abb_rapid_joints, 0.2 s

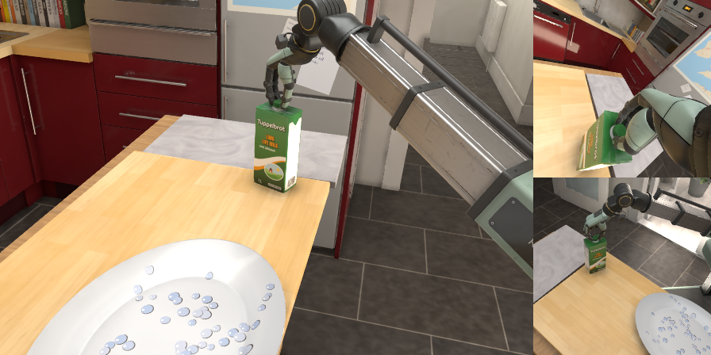R joints -5 112 167 136 -4 -76 6, 808 68 239, -1 -1 -100, 100 -3 -1, 19, tips 16 30 124, 24 64 125, 6 63 124, -10 43 56. Torso joints 566. Camera -57 641 612, 74 -47 -48, -52 -86 4
MoveAbsJ [-5.0,111.9,166.8,136.5,-4.3,-75.6,6.1], vmax, fine, tool0;
g_MoveTo 19.0;
Set_thumb [15.7,29.5,123.5];
Set_index [23.9,63.6,124.9];
Set_middle [6.0,63.4,124.4];
Set_ring [-10.2,42.8,55.9];
Set_torso [566.2];

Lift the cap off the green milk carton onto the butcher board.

MoveAbsJ [0.1,111.0,174.7,145.0,17.9,-78.4,-28.2], vmax, fine, tool0;
g_MoveTo 4.2;
Set_thumb [15.4,45.3,118.6];
Set_index [22.7,55.9,122.8];
Set_middle [5.6,55.5,121.5];
Set_ring [-10.2,42.4,56.1];
